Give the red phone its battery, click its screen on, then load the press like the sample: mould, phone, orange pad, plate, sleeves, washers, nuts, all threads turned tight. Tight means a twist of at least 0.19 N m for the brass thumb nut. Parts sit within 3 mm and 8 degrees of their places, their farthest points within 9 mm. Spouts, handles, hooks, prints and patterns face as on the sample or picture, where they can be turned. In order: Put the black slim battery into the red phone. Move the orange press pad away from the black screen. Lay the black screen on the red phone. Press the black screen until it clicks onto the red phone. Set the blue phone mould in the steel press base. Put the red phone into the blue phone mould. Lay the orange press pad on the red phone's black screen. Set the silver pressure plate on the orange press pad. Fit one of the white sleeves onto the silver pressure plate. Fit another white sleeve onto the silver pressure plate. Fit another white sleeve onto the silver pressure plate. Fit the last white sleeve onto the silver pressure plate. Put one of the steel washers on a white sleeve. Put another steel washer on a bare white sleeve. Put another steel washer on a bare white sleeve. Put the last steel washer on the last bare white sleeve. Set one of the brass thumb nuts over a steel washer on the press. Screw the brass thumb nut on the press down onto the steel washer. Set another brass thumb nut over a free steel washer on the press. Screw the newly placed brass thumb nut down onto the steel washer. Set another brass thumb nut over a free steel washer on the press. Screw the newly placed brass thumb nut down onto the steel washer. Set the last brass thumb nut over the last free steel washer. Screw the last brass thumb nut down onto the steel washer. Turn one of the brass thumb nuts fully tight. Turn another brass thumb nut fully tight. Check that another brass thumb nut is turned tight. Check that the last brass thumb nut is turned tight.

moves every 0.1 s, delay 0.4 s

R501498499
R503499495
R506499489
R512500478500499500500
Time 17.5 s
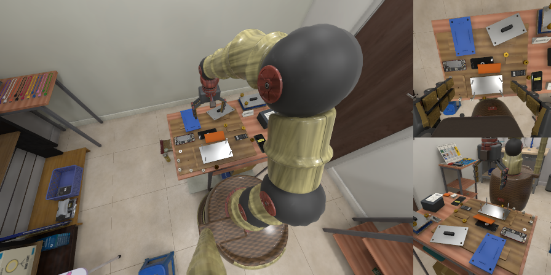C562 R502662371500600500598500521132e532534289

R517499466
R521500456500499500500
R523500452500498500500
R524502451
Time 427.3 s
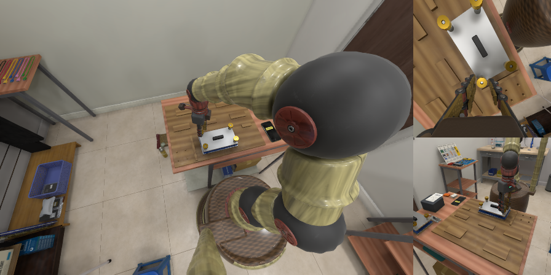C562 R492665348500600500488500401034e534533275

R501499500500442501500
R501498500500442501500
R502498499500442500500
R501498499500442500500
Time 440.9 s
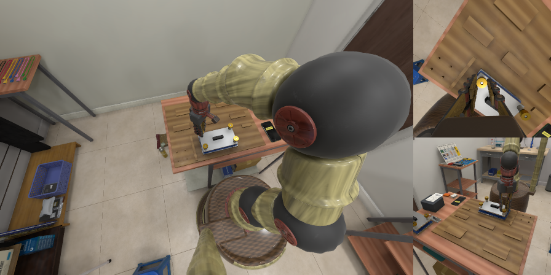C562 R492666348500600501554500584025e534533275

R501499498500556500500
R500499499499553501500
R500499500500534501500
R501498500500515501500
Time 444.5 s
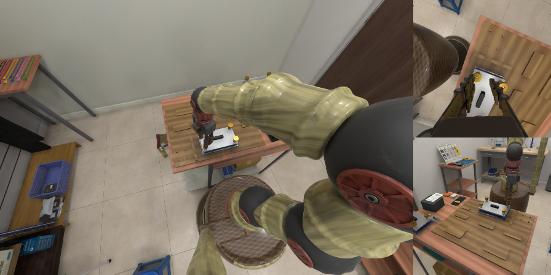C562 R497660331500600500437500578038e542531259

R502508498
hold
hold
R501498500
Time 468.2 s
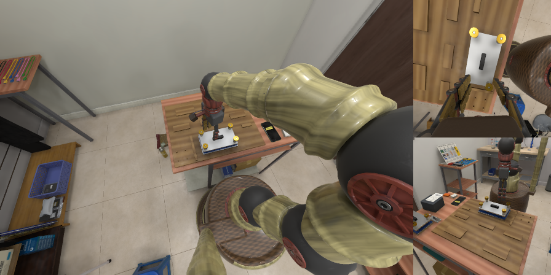C562 R506651336499600500549501413063e544530256

R508497494
hold
hold
hold
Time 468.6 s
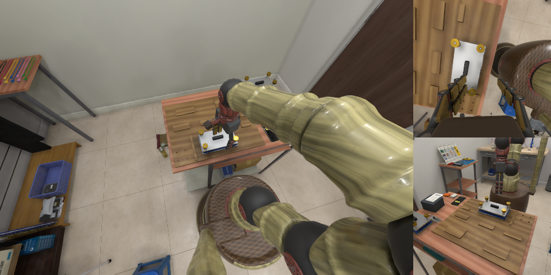C562 R518649328499600500549501413080e549531241

hold
hold
hold
hold
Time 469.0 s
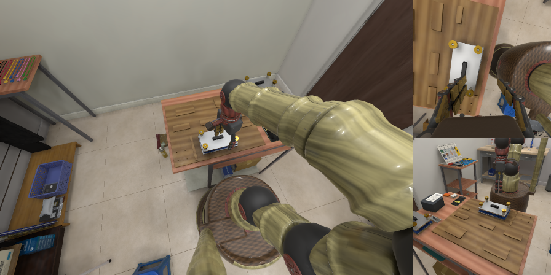C562 R519649326500600500549500413080e549531239

hold
hold
hold
hold
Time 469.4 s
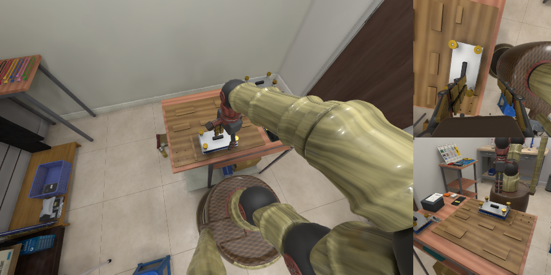C562 R519649326500600500549500413080e549531239

hold
hold
hold
hold
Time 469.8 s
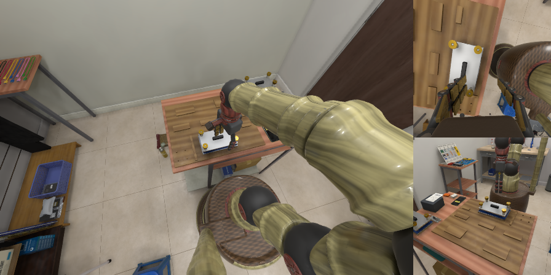C562 R519649326500600500549500413080e549531239

done
